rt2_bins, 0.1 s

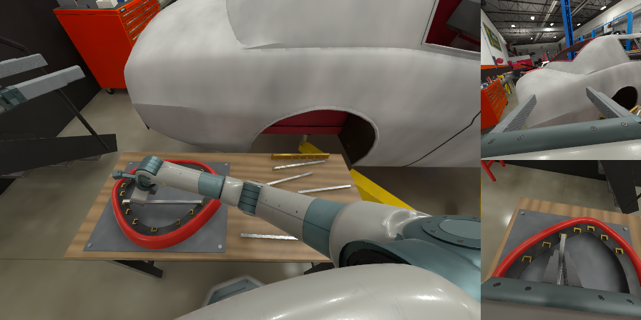R 575 274 59, 17 50 -85, 95 -31 0, 12. L 674 257 545, 73 -68 -7, -68 -73 -1, 128. Base. Camera 129 -20 732, 60 -19 -77, -30 -95 0

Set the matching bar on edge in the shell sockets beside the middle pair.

0 128 128 128 128 128 128 200 128 128 128 128 128 128 0 128 128 128
